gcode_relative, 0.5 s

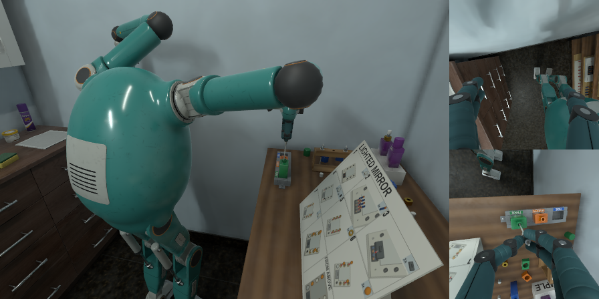R 287 -447 198, 18 6 -98, 95 24 19, 0, tips 0 -8 145, 12 7 146, -12 9 147. L 283 330 319, 0 0 -100, 0 -100 0, 126, tips 0 75 145, 12 -74 147, -12 -74 147. Base. Camera -540 -643 559, 78 44 -45, 48 -88 -3

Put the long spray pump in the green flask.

T1 G91 G1 X0.0 Y0.0 Z-12.2
